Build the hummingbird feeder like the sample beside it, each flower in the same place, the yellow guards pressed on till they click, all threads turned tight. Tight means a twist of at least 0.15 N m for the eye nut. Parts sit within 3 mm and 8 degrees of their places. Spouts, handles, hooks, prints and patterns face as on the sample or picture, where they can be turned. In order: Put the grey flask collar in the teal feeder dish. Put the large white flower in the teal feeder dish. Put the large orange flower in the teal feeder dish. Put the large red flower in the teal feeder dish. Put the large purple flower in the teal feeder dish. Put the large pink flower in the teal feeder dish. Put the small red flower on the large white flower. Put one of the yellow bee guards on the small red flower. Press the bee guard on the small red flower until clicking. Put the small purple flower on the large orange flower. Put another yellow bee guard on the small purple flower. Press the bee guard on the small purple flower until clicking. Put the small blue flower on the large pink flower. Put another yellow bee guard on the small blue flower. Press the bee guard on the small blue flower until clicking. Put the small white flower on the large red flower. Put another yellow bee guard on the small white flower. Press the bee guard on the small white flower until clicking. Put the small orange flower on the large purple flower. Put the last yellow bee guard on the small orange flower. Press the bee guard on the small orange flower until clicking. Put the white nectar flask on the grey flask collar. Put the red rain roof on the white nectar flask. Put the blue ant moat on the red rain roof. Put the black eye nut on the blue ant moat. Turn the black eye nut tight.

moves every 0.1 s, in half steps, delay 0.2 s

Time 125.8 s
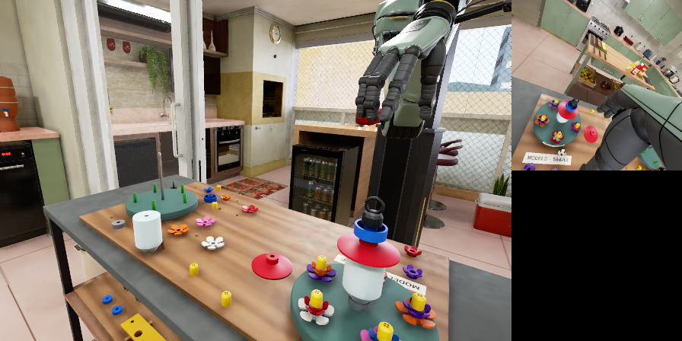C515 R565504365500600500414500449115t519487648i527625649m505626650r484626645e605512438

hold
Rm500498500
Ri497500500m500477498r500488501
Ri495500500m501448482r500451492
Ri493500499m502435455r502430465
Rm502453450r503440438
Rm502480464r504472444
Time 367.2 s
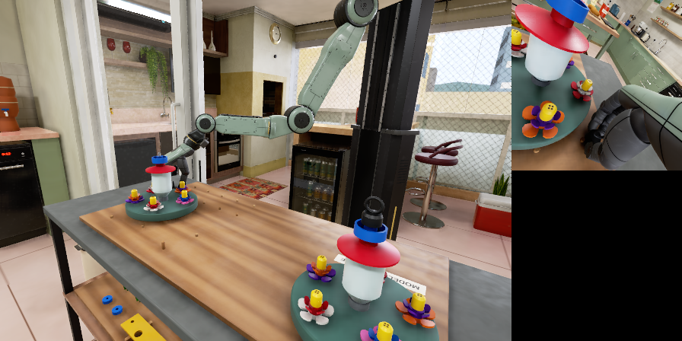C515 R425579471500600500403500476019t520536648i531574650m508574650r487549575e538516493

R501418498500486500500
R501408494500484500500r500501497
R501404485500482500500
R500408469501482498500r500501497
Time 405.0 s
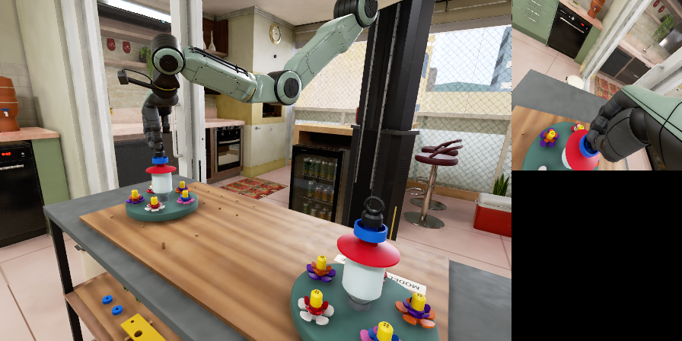C515 R425534433499600500454499589000t514552646i528552644m504569650r486552567e515487454

R506510510500526496500
R509510509498512495500t515532484i499496498
hold
hold
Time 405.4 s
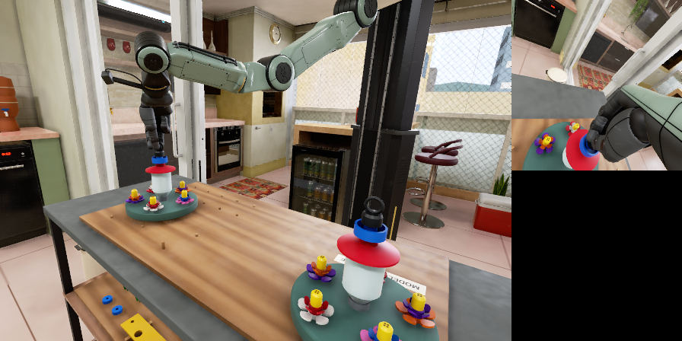C515 R425534433499600501473499596000t513551646i527552644m504570651r486552567e510480451

Rt510520492i500497499m502485493
Rt502504499i500499500m501498499
Rt500499500i500501500m499501500
Rm499501500
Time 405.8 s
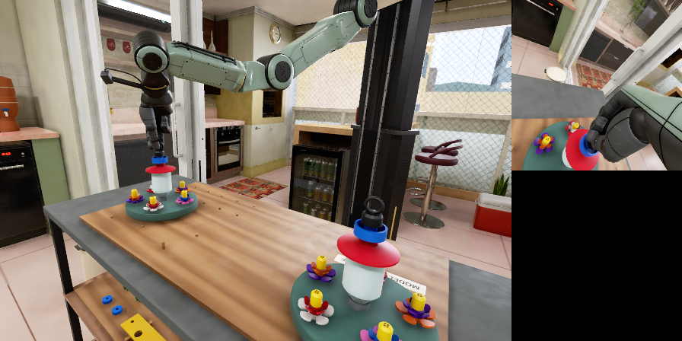C515 R425534433499600500473500596000t513550646i528552644m505570650r486552567e510480451

Rt501500500i500502500m499502501
Rt502500500i500503501m499503501
Rt502498499i500505500m498506501
Rt505490501i502514504m500511501r500498505
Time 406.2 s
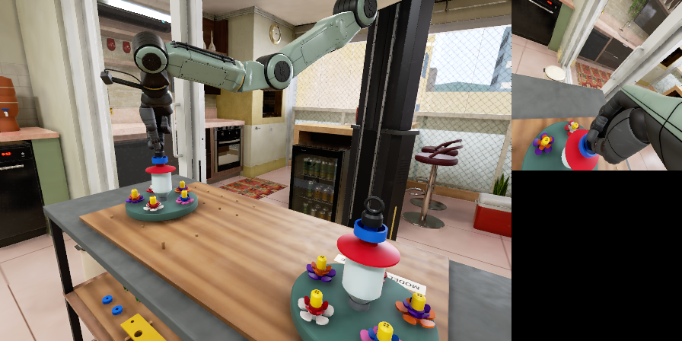C515 R425534434499600500474500597000t512547646i527553644m505570650r486552567e510480451

Rt507484502i502519505m500516501r500499506
Rt506484502i504529506m501517500r500499506
Rt503492501i504528503m504512500r500499506
Ri502512501m503500500r500499505
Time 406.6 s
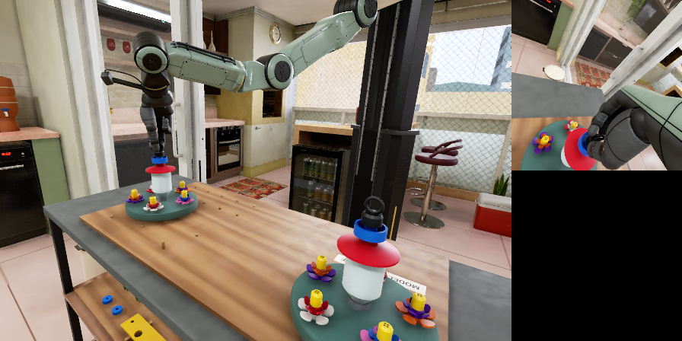C515 R426535434500600500475500597032t519531648i530578649m505587650r487551573e510481452

R498496499500500500500t500499500i500501500r500498505
R500486500t500496500i499498500m500498500
R501472498m500499500
R500460500
